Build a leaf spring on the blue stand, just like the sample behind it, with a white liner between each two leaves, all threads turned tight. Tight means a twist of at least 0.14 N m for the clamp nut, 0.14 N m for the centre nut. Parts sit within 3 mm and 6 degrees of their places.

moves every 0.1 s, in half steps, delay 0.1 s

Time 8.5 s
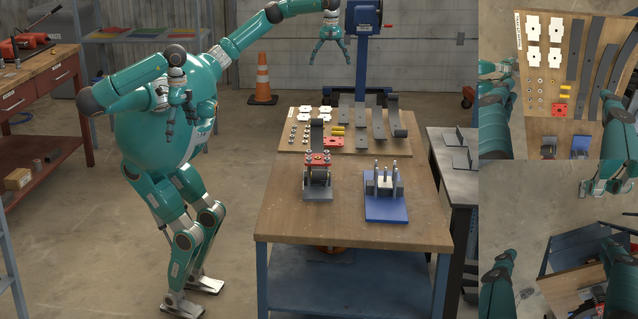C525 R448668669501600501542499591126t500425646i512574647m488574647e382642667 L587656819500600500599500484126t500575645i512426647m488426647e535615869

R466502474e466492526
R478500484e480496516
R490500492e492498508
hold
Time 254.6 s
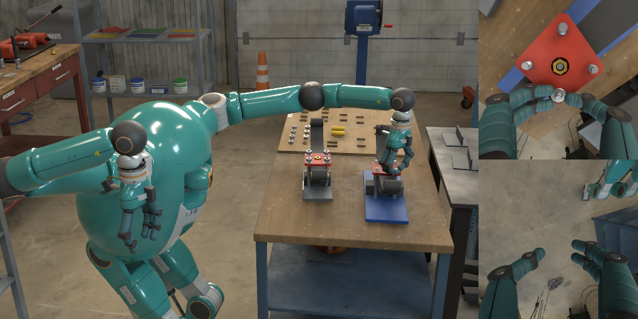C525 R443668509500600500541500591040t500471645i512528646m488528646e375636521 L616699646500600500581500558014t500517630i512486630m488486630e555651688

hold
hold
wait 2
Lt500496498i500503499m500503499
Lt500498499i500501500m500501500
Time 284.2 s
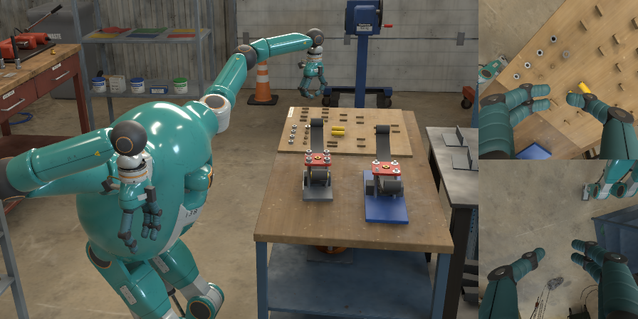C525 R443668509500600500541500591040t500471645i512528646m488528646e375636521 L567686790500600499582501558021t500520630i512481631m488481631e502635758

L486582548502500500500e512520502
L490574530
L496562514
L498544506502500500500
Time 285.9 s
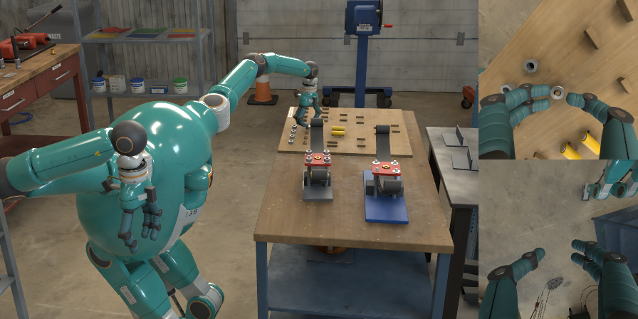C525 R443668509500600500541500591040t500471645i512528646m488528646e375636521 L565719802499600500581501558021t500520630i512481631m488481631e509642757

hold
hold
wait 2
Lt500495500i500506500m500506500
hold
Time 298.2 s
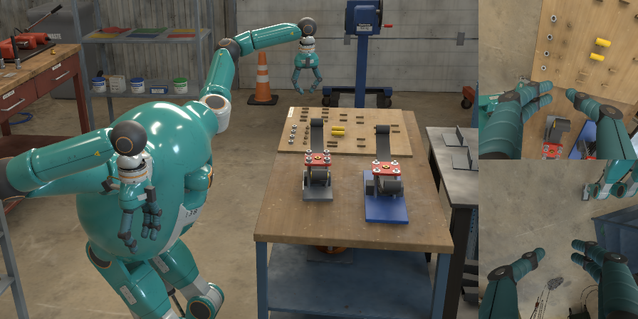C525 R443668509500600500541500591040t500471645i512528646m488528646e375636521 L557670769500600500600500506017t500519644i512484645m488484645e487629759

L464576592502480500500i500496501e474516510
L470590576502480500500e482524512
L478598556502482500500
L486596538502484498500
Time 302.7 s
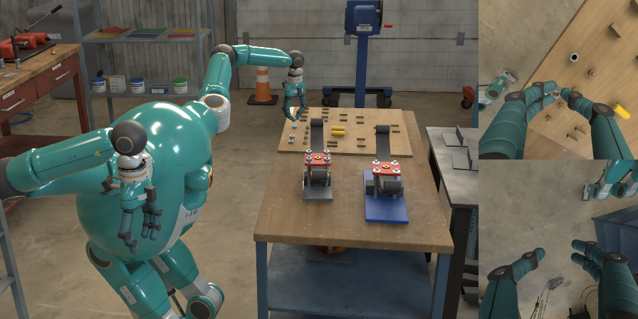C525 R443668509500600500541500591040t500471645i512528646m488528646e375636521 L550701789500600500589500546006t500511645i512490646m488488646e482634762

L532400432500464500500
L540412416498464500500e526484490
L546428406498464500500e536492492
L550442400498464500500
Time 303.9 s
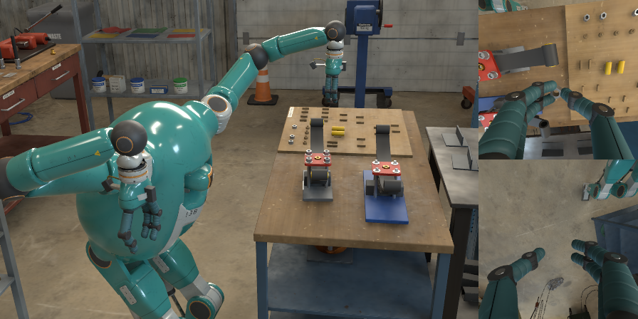C525 R443668509500600500541500591040t500471645i512528646m488528646e375636521 L579665727499600501528500596006t500511645i512490646m488488646e515634751

L553510382500464500500e590530434
L551512384500464500500e582518426
L551520386500464500500e568508424
L551524386500464498500e556492422
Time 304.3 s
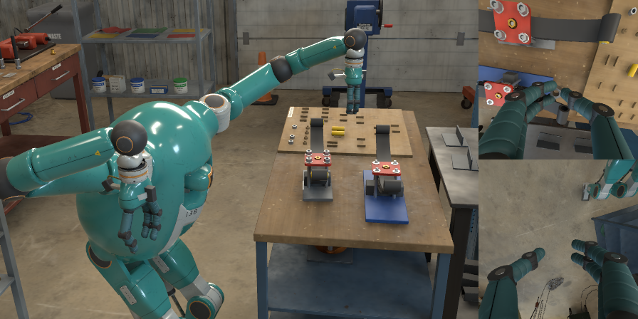C525 R443667509500600500541500591040t500471645i512528646m488528646e375636521 L591667701500600500501500600006t500511645i512490646m488488646e535642737

L551526388500464498500e548486418
L551528388500466498500e546492410
L551534390500466498500e546506402
L550538392500464498500
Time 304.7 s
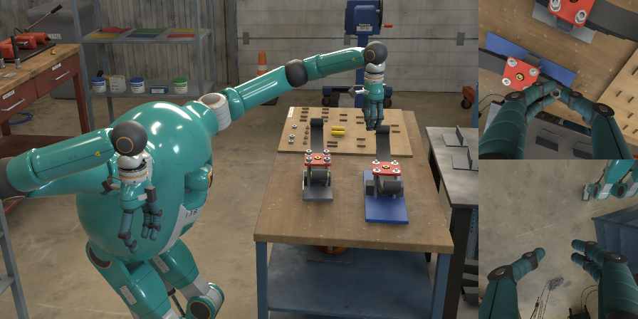C525 R443668509500600500541500591040t500471645i512528646m488528646e375636521 L602673676500600500474500597006t500511645i512490646m488488646e547640718

L546544402500466498500
L540544416500472498500
L532542434500478498500
L524540452500482498500
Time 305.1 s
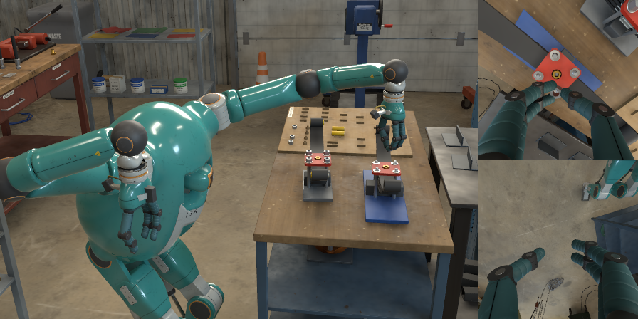C525 R443668509500600500541500591040t500471645i512528646m488528646e375636521 L612681655499600500451500587006t500511645i512490646m488488646e554643695

L514534472
L506528488
hold
L500504500
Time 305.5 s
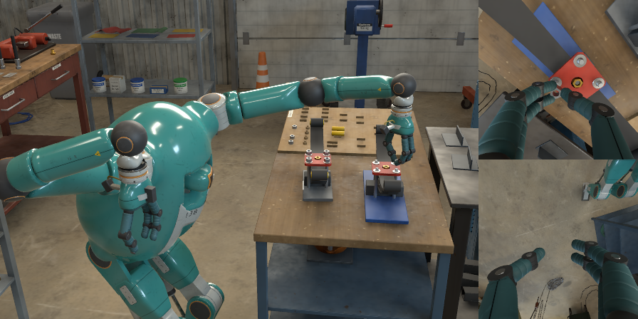C525 R443668509500600500541500591040t500471645i512528646m488528646e375636521 L616689647500600500444500583006t500511645i512490646m488488646e555647687

hold
Lm500508497
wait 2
L498500500
L496502498
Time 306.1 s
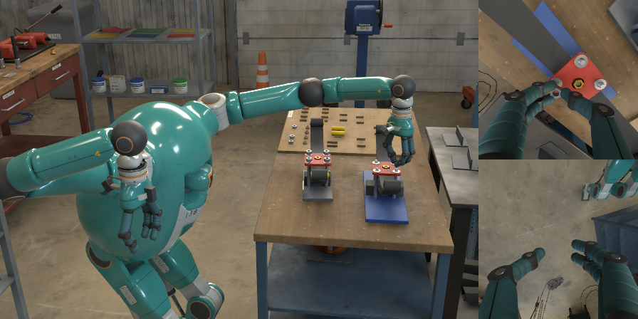C525 R443668509500600500541500591040t500471645i512528646m488528646e375636521 L616689647500600500445500583006t500511645i512490646m488488646e555647688

L496504496
L498504498
L498506500
L500508500
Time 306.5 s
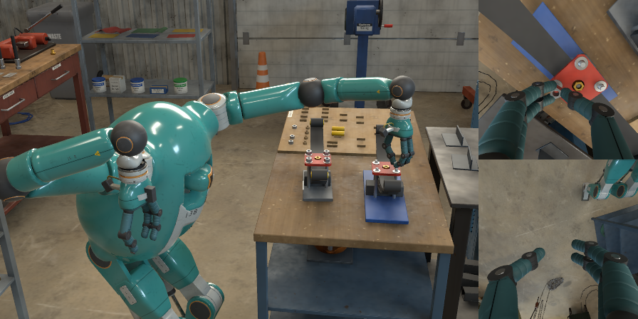C525 R443668509500600500541500591040t500471645i512528646m488528646e375636521 L615690647500600500445500583006t500511645i512490646m488488646e555647688

L500510500
L500510500
L500508500
L500508500
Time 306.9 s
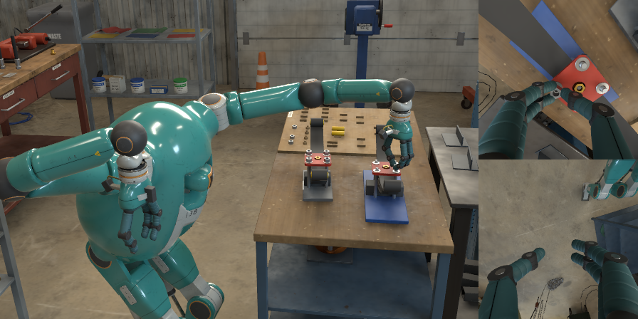C525 R443668509500600500541500591040t500471645i512528646m488528646e375636521 L615692647500600500445500583006t500511645i512490646m488488646e555648689

L500506500
L500500500
hold
hold
hold
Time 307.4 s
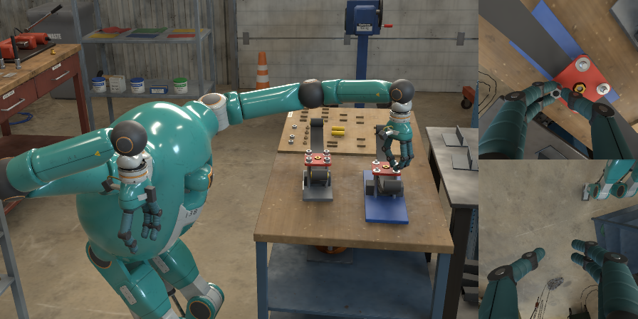C525 R443668509500600500541500591040t500471645i512528646m488528646e375636521 L615692647500600500445500583006t500512645i512490646m488488646e555649689

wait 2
L500500498500508500500
L500500498500524500500
L500500498500550500500
L500502498500576500500
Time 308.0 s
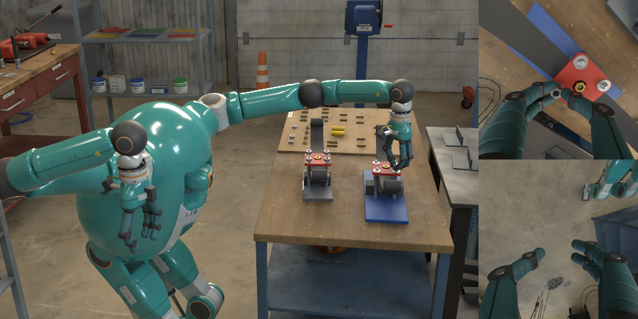C525 R443668509500600500541500591040t500471645i512528646m488528646e375636521 L615692647500600500456500590006t500512645i512490646m488488646e555649689

L502502498500594502500
L502500498500606502500
L502500498500610500500
L500502496500612500500
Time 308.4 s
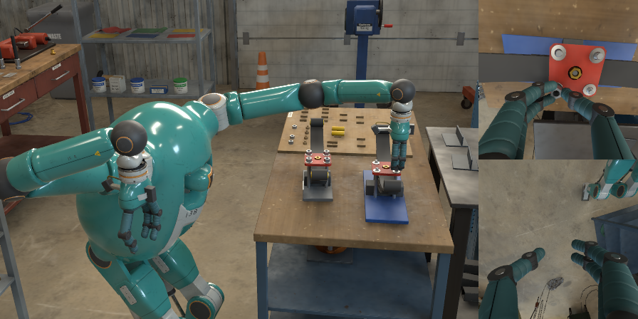C525 R443668509500600500541500591040t500471645i512528646m488528646e375636521 L616692647500600499526501597006t500512645i512490646m488489646e555649688

L500502496502612500500
L500500496502612500500
L500500496500612500500
L498502496500610502500t500487494m500506498
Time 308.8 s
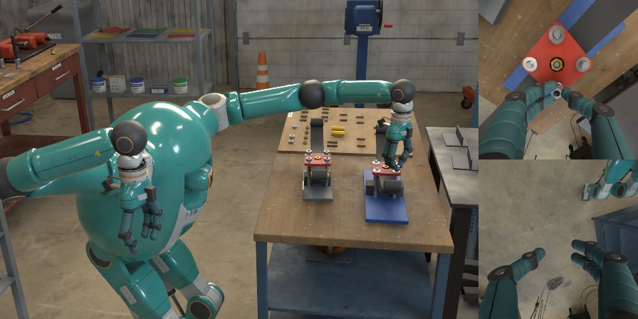C525 R443668509500600500541500591040t500471645i512528646m488528646e375636521 L616692647501600500589500545006t500512645i512490646m488489646e555649688

L498500496500610502500
L498500496500610500500
L496500496500612500500
L496500496502612500500
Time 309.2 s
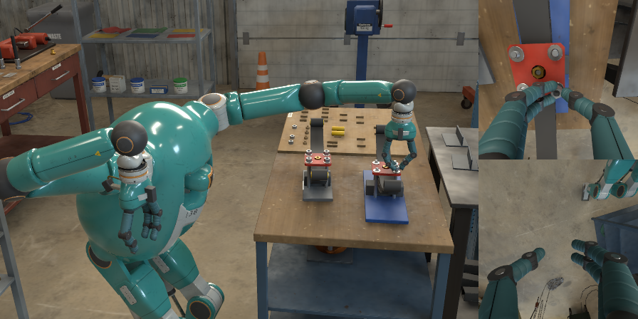C525 R443668509500600500541500591040t500471645i512528646m488528646e375636521 L616692646500600499594500465006t500512645i512490646m488489646e555649687

L496502496502610500500
L496500498500610502500
L496500498500612502500
L494502498500612500500
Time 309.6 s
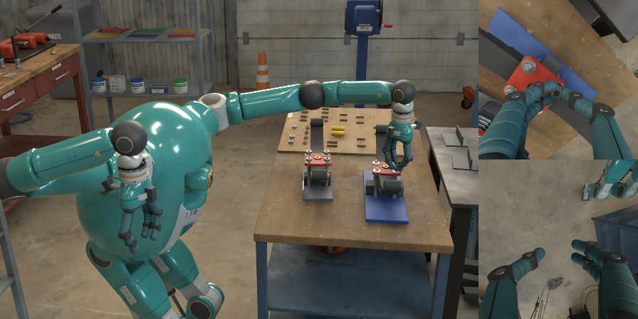C525 R443668509500600500541500591040t500471645i512528646m488528646e375636521 L616692646500600500537500407006t500512645i512490646m488489646e555649687

L494502500500610500500
L496500500500610502500
L496500502500612502500
L496502502500612502500
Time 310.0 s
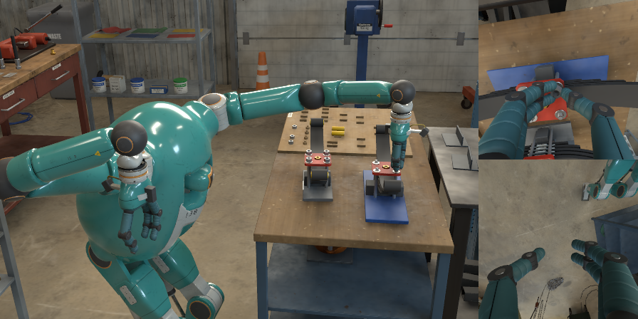C525 R443668509500600500541500591040t500471645i512528646m488528646e375636521 L615693645500600500456500410006t500512645i512490646m488488646e555649688

L496502502500610500500
L498502502500610500500
L498502504500610502500
L500502502502610502500
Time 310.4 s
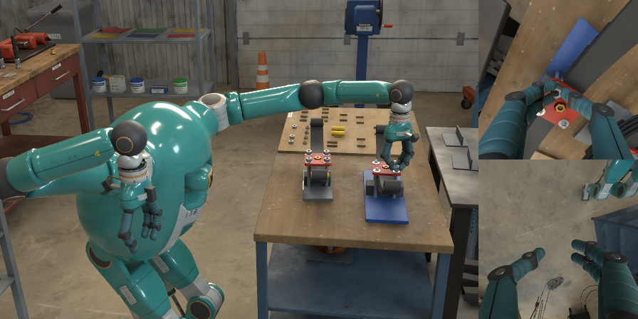C525 R443668509500600500541500591040t500471645i512528646m488528646e375636521 L615693646501600500404500472006t500511645i512490646m488488646e555649689

L500502502500610500500
L500500502500602500500
L500500500500566500500
hold
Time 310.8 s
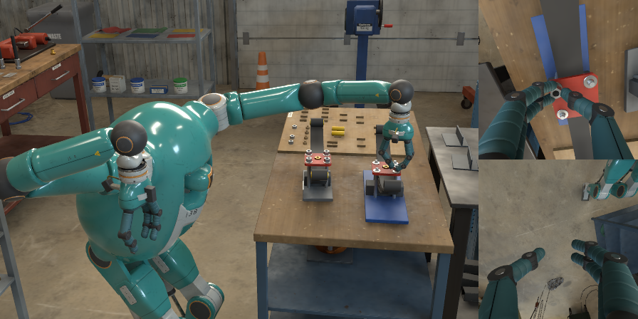C525 R443668509500600500541500591040t500471645i512528646m488528646e375636521 L615693647501600500411501546006t500511645i512490646m488488646e555649690

hold
hold
L500500500500498502500t500494497i500505498m500504499
Lt500499500i500501500m500501500
L500500498500498500500t500501500i500498500m500498500
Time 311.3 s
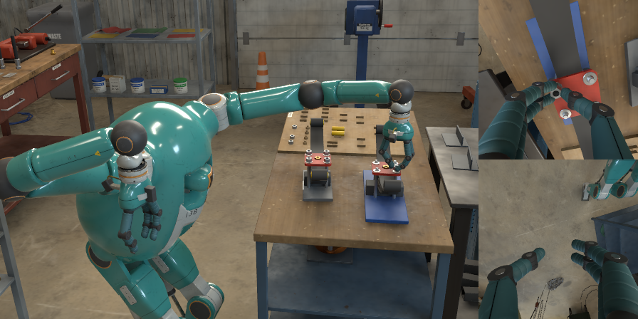C525 R443668509500600500541500591040t500471645i512528646m488528646e375636521 L615693647500600499413501550006t500512645i512490646m488488646e555649689

Lt500502500i500497500m500497500
Lt500503500i500496500m500496500
L500500500500492500500t500505500i500493500m500495500
L500500500500452500500t500505500i500493500m500495500
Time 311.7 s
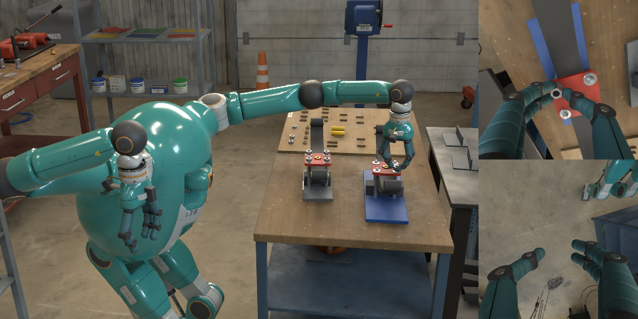C525 R443668509500600500541500591040t500471645i512528646m488528646e375636521 L615693646500600499413501549012t500515645i512487646m488485647e555649689

L500500498500412500500i500496500
L500500498500394500500m500499500
L500500498500390500500
L500500498500388500500
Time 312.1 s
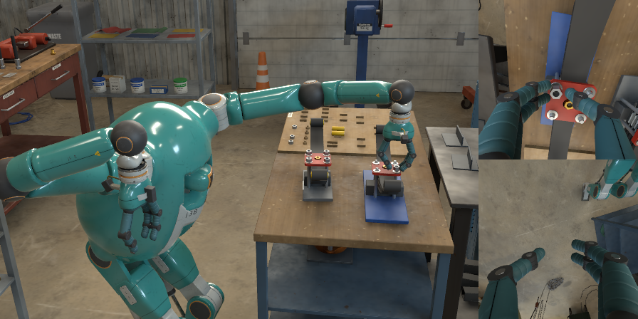C525 R443668509500600500541500591040t500471645i512528646m488528646e375636521 L615693646500600500400500496022t500519645i512481646m488480647e555649689

L500500498500388500500
L502500500500388498500
L502500500500388498500
L502500500500388500500
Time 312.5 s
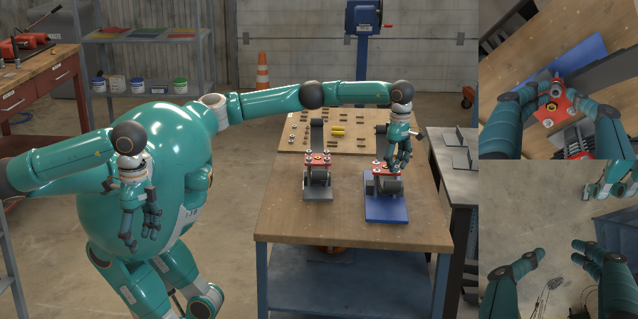C525 R443668509500600500541500591040t500471645i512528646m488528646e375636521 L615693646500600500436500423022t500519645i512481646m488481647e555649688

L502500500500388500500
L502500500500388500500
L502500500500388500500
L502500500500388498500
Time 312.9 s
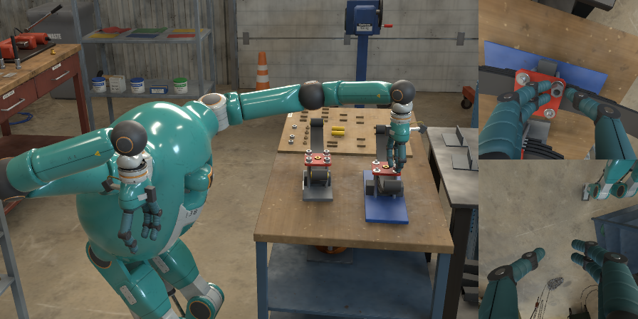C525 R443668509500600500541500591040t500471645i512528646m488528646e375636521 L615693646500600500515500401022t500520645i512481646m488481647e555649688

L502500502500388498500
L502500502500388500500
L502500502500388500500
L500500502500388500500
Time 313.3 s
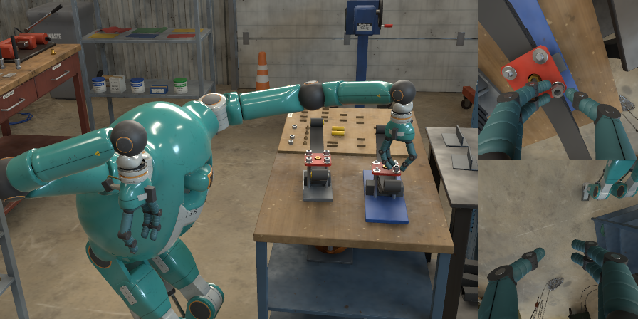C525 R443668509500600500541500591040t500471645i512528646m488528646e375636521 L616693646500600500584500445022t500520645i512481646m488481647e555650687

L500500502500390500500
L500500502500390498500
L500500502500388498500e500494504
L500500502500388500500
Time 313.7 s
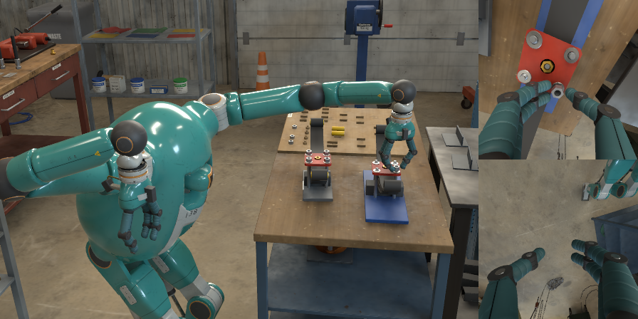C525 R443668509500600500541500591040t500471645i512528646m488528646e375636521 L616692646500600500597500526022t500520645i512481646m488481647e555650687

L498500502498388500500
L498502502500388500500
L498500502500388500500
L498500498500388498500
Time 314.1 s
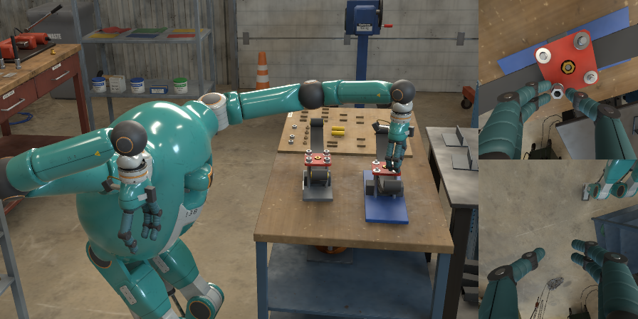C525 R443668509500600500541500591040t500471645i512528646m488528646e375636521 L616693647500600500545500589022t500520645i512481646m488481647e555649688

L498500500500388498500
L498500500500390500500
L498500500498396500500
L498500498498434500500
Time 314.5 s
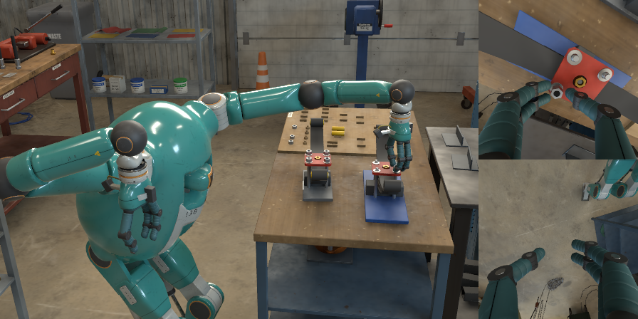C525 R443668509500600500541500591040t500471645i512528646m488528646e375636521 L615693647500600500464500593022t500520645i512481646m488481647e555649689

hold
L500500500
L500500500500500500500
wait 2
Lt500496500i500504500m500505500
L500500500500502500500
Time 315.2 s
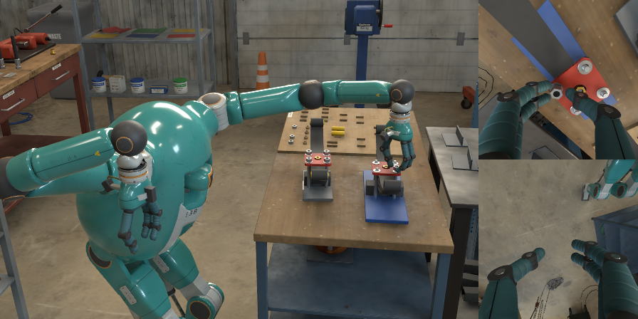C525 R443668509500600500541500591040t500471645i512528646m488528646e375636521 L615693647500600499439500579022t500520645i512481646m488481647e555649689

Lt500496500i500504500m500505500
Lt500496500i500504500m500505500
Lt500496501i500504501m500501500
Lt500501500i500504500
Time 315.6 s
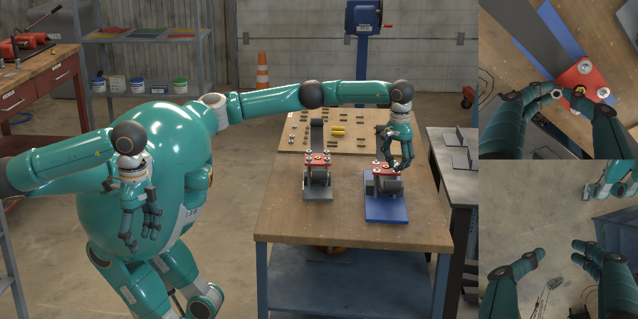C525 R443668509500600500541500591040t500471645i512528646m488528646e375636521 L615693646500600499439501579012t500515645i512486646m488485647e555649689

Li500505500m500500499
L500500500500508500500t500497499i500501499m500503499
L500500502502544500500t500491497i500505498m500507498
L502500502502582500500t500486495i500509496m500510496
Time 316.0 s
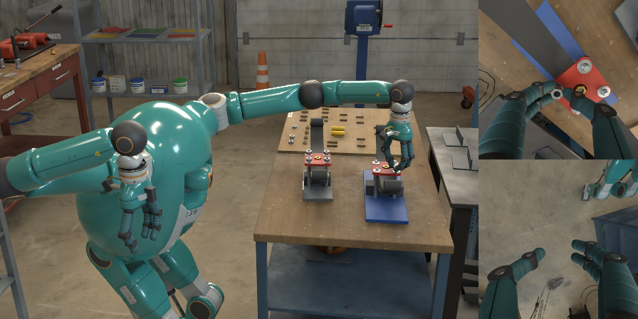C525 R443668509500600500541500591040t500471645i512528646m488528646e375636521 L615693646500600500445500583011t500515646i512488647m488485647e555649689

L502500500500600500500t500488496
L504500500500604500500t500488495m500510496
L504500500500604500500t500487494i500509496m500511496
L502500498500604500500t500485494i500510496m500512496
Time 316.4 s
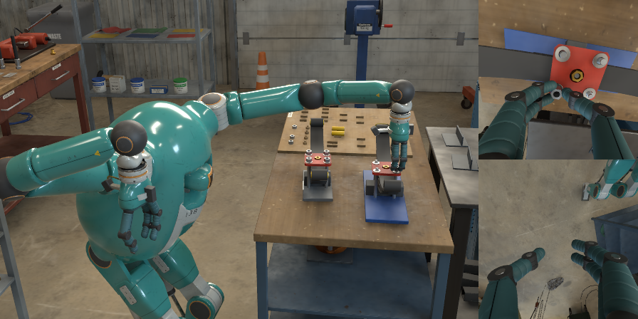C525 R443668509500600500541500591040t500471645i512528646m488528646e375636521 L615693647500600500516500599008t500513645i512490646m488486646e555649689

L502500498500604502500t500485493
L502500496500606502500
L502500496500606500500m500513495
L502500494500604500500
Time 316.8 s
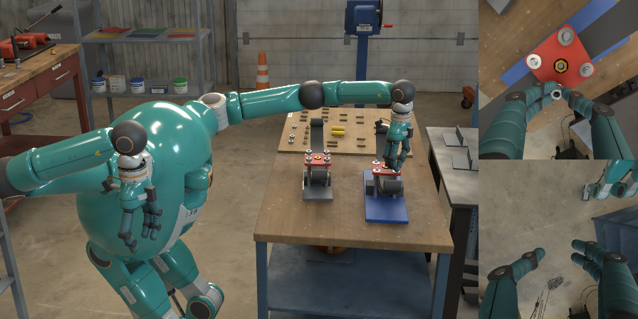C525 R443668509500600500541500591040t500471645i512528646m488528646e375636521 L616693647500600500581500559008t500513645i512490646m488486647e555649688

L500500494500604500500
L498500494500604500500
L498500494500606500500
L498500494500606500500
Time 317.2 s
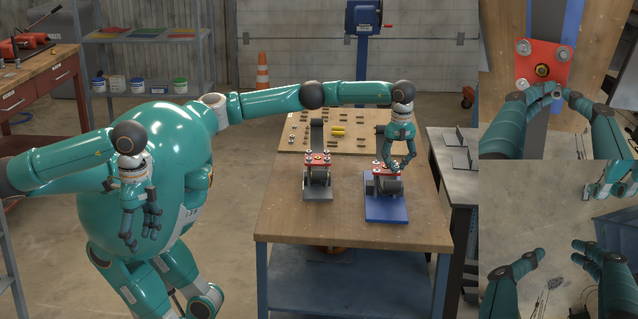C525 R444668509500600500541500591040t500471645i512528646m488528646e375636521 L616693647500600500599500485008t500513645i512490646m488487647e555649688

L496500494500604500500
L496500494500604502500
L494500496500606502500
L494500496500606500500
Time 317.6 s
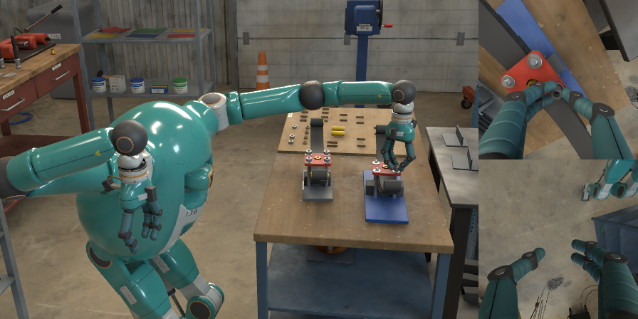C525 R444668509500600500541500591040t500471645i512528646m488528646e375636521 L616693646500600500559500419008t500513645i512490646m488487647e555649687

L494500496500604500500
L494500498502604502500
L492500498502606502500
L492500500500606502500
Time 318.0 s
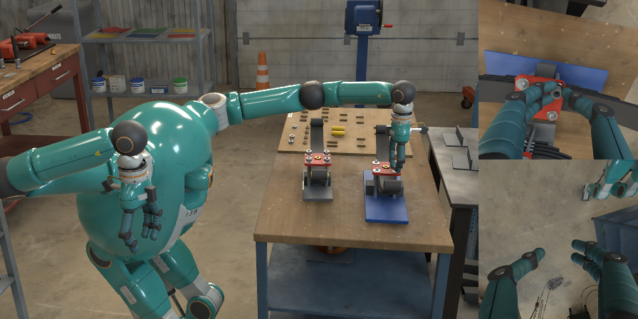C525 R444668509500600500541500591040t500471645i512528646m488528646e375636521 L616693645500600500484500401008t500513645i512490646m488486647e555649687

L494500502500604502500
L494500502500604502500
L494500502500604500500
L496500504500604500500
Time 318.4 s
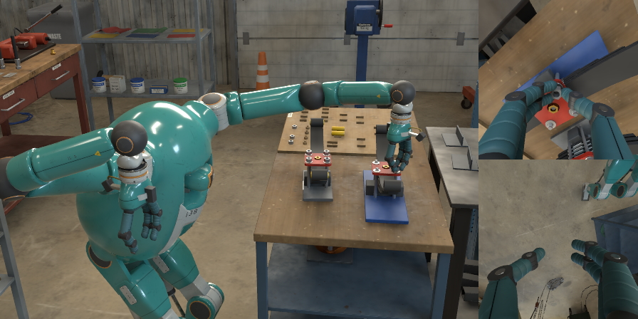C525 R443668509500600500541500591040t500471645i512528646m488528646e375636521 L615693645500600500419500441007t500512645i512490646m488486647e555649688

L496500504500604502500
L498500504502604502500
L498500504502604502500
L500500504500596500500
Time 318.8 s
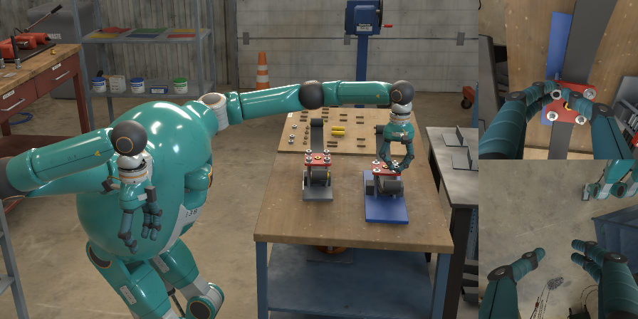C525 R443668509500600500541500591040t500471645i512528646m488528646e375636521 L615693646500600500401500516007t500512645i512490646m488486647e555649689

L500500504500560500500
L500500502500522500500
hold
hold
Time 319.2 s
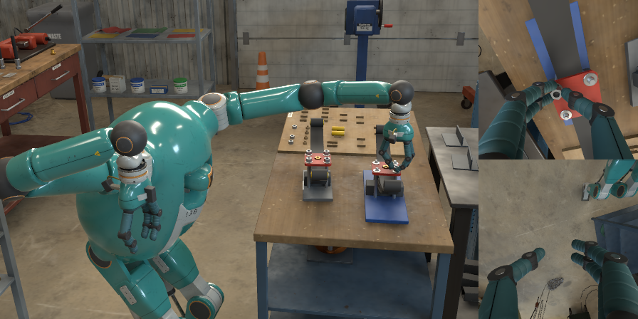C525 R443668509500600500541500591040t500471645i512528646m488528646e375636521 L615693646500600500414501551007t500512645i512490646m488486647e555650689

L500500502500498500500t500489495i500507497m500510496
L500500502500496500500t500496499i500502499m500504499
Lt500501500i500499500m500499500
Lt500502500i500498500m500498500
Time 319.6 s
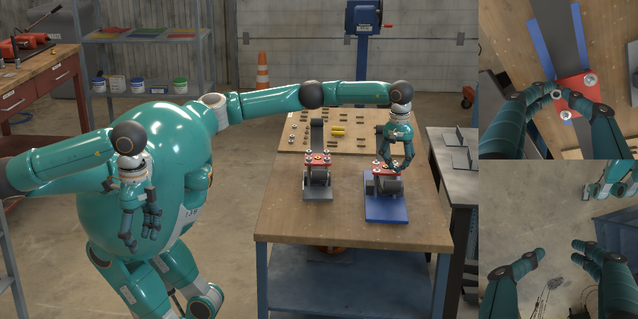C525 R443668509500600500541500591040t500471645i512528646m488528646e375636521 L615693646501600500413501549009t500513645i512489646m488485647e555650689

Lt500503500i500497500m500497500
L500500500500492500500t500504500i500496500m500496500
L500500500500450500500t500505500i500494500
L500500498500406500500m500499500
L500500496500386500500
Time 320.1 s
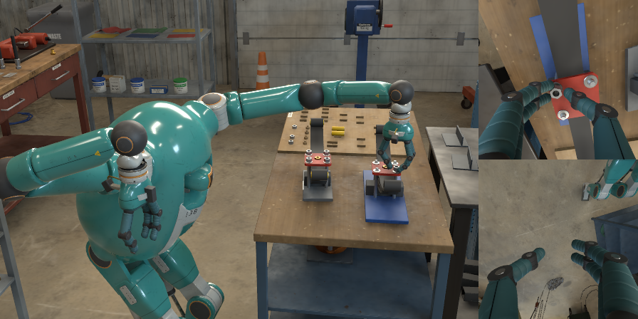C525 R443668509500600500541500591040t500471645i512528646m488528646e375636521 L615693647500600500406500535018t500518646i512484647m488481647e555650689

L500498496500384500500
L500500498500384500500
L502500498500382498500
L502500498500382498500
